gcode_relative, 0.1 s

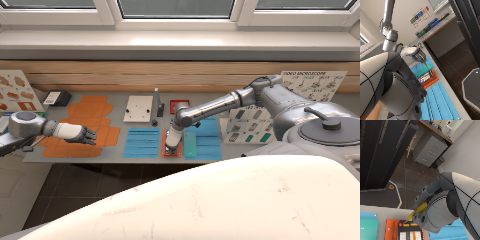R 346 -68 122, -1 2 -100, -70 72 2, 4, tips 17 42 133, 26 62 135, 7 62 135, -11 36 73. L 452 302 240, -9 -28 -95, 30 91 -30, 0, tips 23 -48 87, 19 -50 134, 6 -47 80, -11 -44 71. Base. Head -18 60. Camera 119 -19 836, 47 -16 -87, -31 -95 0

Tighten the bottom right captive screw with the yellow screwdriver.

T1 G91 G1 X-0.3 Y0.2 Z-0.1 A0.0 B-0.1 C10.4 S0.0
